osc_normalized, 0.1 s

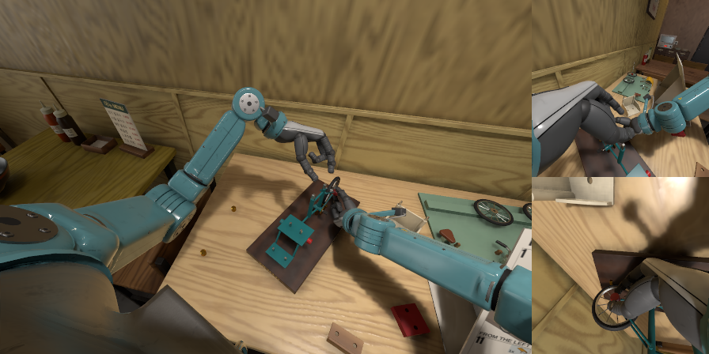R 619 110 65, 77 64 -1, -5 4 -100, 8, tips 16 30 124, 17 62 125, 6 45 63. L 516 143 228, -30 -67 -68, -91 42 0, 19, tips 14 -24 124, 15 -71 125, 6 -44 74. Base. Head 34 46. Camera 144 45 581, 58 39 -71, 56 -83 0

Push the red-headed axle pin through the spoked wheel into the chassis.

[0.000, 0.000, 0.000, 0.000, 0.000, 0.000, 0.75, -0.001, -0.013, 0.000, 0.001, 0.009, 0.000, 0.000, 0.000, 0.000, 0.000, 0.000, 0.000, 0.000, 0.000, 0.000, 0.61, 0.000, 0.000, 0.000, 0.000, 0.000, 0.000, 0.000, 0.000, 0.000, 0.000, 0.000, 0.000, 0.000, 0.000]
